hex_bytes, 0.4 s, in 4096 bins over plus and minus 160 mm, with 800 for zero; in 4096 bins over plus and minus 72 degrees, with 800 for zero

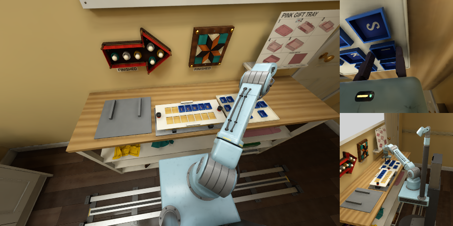R 585 589 618, 0 100 0, -14 0 99, 49. Base. Camera 614, 0 80 60, 100 0 0

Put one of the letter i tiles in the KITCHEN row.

9AE7CE61D8008008005E4800800800
